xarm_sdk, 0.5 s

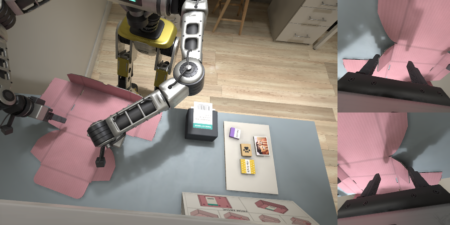R 522 -169 879, -18 19 -97, -1 -98 -19, 76. L 523 70 880, -18 -19 -97, -1 -98 20, 76. Base. Camera 657 304 1586, -39 -7 -92, -30 95 5
right.set_servo_cartesian([522.0, -169.3, 879.0, -168.8, 10.3, 1.6])
right.set_gripper_position(589)
left.set_servo_cartesian([523.3, 70.2, 879.7, 168.5, 10.0, -2.5])
left.set_gripper_position(590)
base.move(0.0, 0.0, 0.0)

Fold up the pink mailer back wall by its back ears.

right.set_servo_cartesian([527.8, -186.9, 868.7, -142.9, 17.0, 12.2])
right.set_gripper_position(234)
left.set_servo_cartesian([529.2, 88.0, 869.3, 143.2, 17.0, -12.5])
left.set_gripper_position(235)
